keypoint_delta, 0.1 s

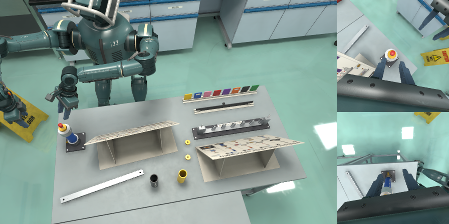R -619 919 456, -1 100 0, -34 0 94, 53. L -441 892 473, -37 86 -35, -69 0 73, 36. Base. Camera 1170, 3 88 48, 100 -3 0

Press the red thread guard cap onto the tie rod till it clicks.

R500500500 L513483516500501500500501500
